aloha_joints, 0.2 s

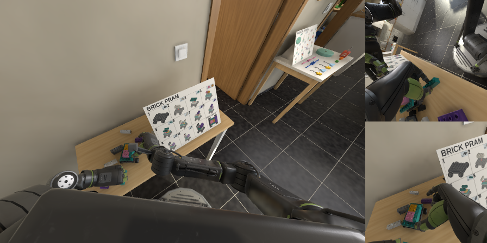R joints 33 0 -82 106 -7 -67 110, 312 244 909, -2 74 -68, 100 2 0, 57, tips 15 -2 124, 15 96 126, 6 44 74, -10 40 66, -21 39 59. L joints -54 31 27 129 77 -62 -96, 189 306 805, 31 6 -95, -20 98 0, 3, tips 16 -34 124, 17 -59 126, 7 -45 63, -10 -43 56, -22 -42 51. Torso joints 465. Base. Camera 93 11 1425, 59 6 -81, 11 -99 0
[-0.939, 0.544, 0.471, 2.247, 1.351, -1.078, -1.669, 0.03, 0.016, -0.034, 0.124, 0.017, -0.059, 0.126, 0.007, -0.045, 0.063, -0.010, -0.043, 0.056, -0.022, -0.042, 0.051, 0.573, -0.002, -1.437, 1.851, -0.127, -1.174, 1.922, 0.59, 0.015, -0.002, 0.124, 0.015, 0.096, 0.126, 0.006, 0.044, 0.074, -0.010, 0.040, 0.066, -0.021, 0.039, 0.059, 0.465, 0.000, 0.000, 0.000]

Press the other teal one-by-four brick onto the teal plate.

[-0.929, 0.549, 0.443, 2.213, 1.359, -1.074, -1.720, 0.00, 0.018, -0.052, 0.118, 0.019, -0.042, 0.119, 0.007, -0.046, 0.063, -0.010, -0.043, 0.056, -0.022, -0.042, 0.051, 0.572, -0.001, -1.437, 1.852, -0.127, -1.175, 1.922, 0.59, 0.016, -0.002, 0.124, 0.015, 0.096, 0.126, 0.006, 0.043, 0.073, -0.010, 0.040, 0.066, -0.021, 0.039, 0.059, 0.465, 0.000, 0.000, 0.000]
